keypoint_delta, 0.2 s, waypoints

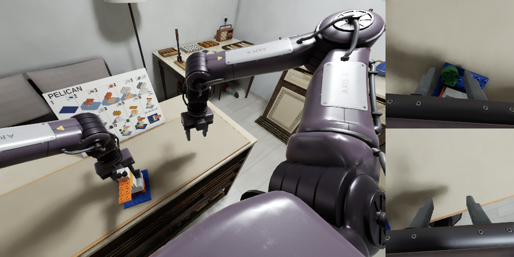R 16 450 379, 0 100 0, 95 0 32, 59. L -267 539 247, 0 100 0, 81 0 59, 49. Base. Camera 580, 0 73 68, 100 0 0

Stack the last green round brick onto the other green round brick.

R500500500 L495480507499499501502499497 B500500500
